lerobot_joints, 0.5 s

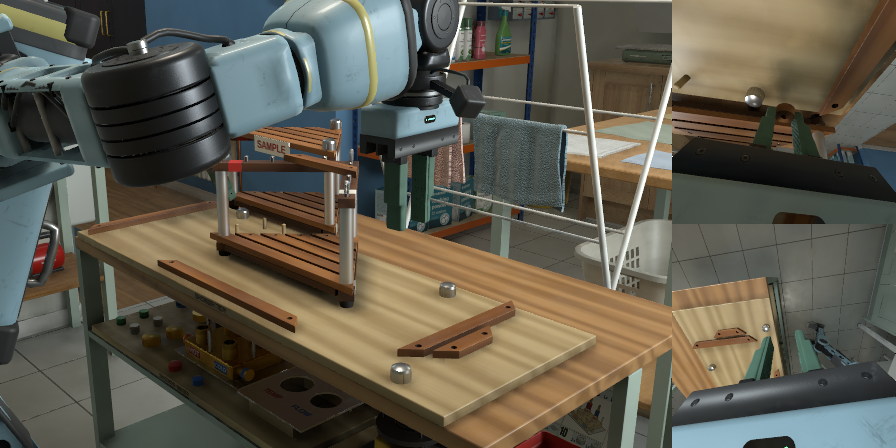R joints 126 74 -93 100 -83 101 93, 440 -456 269, 0 0 -100, -91 -41 0, 31. L joints 99 77 -100 103 64 -54 48, 495 484 64, 40 9 -91, -21 98 0, 23. Torso joints 463. Base. Camera 41 -1185 510, 38 88 -29, 92 -40 0
{"right_j1.pos": 125.8, "right_j2.pos": 74.2, "right_j3.pos": -93.4, "right_j4.pos": 100.2, "right_j5.pos": -83.1, "right_j6.pos": 101.3, "right_j7.pos": 92.5, "right_grip.pos": 29, "left_j1.pos": 98.7, "left_j2.pos": 77.5, "left_j3.pos": -99.8, "left_j4.pos": 103.1, "left_j5.pos": 64.1, "left_j6.pos": -53.6, "left_j7.pos": 48.4, "left_grip.pos": 21, "t1.pos": 462.6, "forward.pos": 0.0, "left.pos": 0.0, "turn_left.pos": 0.0}

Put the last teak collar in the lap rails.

{"right_j1.pos": 125.7, "right_j2.pos": 74.2, "right_j3.pos": -93.4, "right_j4.pos": 100.2, "right_j5.pos": -83.2, "right_j6.pos": 101.3, "right_j7.pos": 92.5, "right_grip.pos": 29, "left_j1.pos": 106.1, "left_j2.pos": 67.1, "left_j3.pos": -96.6, "left_j4.pos": 103.8, "left_j5.pos": 77.7, "left_j6.pos": -58.4, "left_j7.pos": 21.0, "left_grip.pos": 0, "t1.pos": 462.7, "forward.pos": 0.0, "left.pos": 0.1, "turn_left.pos": 0.0}
